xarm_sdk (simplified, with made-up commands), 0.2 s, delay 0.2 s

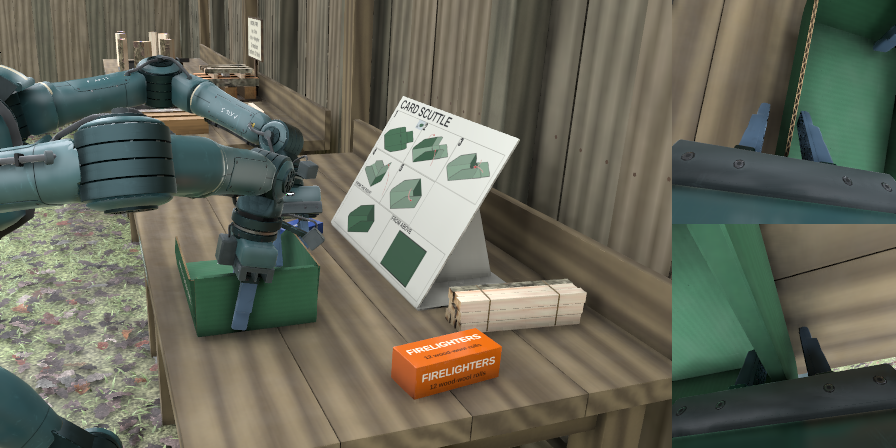R 442 -49 28, -21 -4 -98, 19 -98 0, 36. L 529 124 40, 6 -50 -86, -98 -19 5, 34. Base. Camera 465 -937 474, 12 94 -33, 99 -12 3
right.set_servo_cartesian([441.6, -49.3, 27.6, 179.8, 12.3, 11.1])
right.set_gripper_position(279)
left.set_servo_cartesian([529.4, 123.9, 39.6, 176.9, -30.3, -77.2])
left.set_gripper_position(265)
base.move(0.0, 0.0, 0.0)

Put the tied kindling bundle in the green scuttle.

right.set_servo_cartesian([441.6, -49.0, 30.8, 179.7, 13.1, 11.1])
left.set_servo_cartesian([529.4, 124.1, 40.4, 177.0, -30.3, -77.2])
base.move(0.1, -0.1, 0.0)
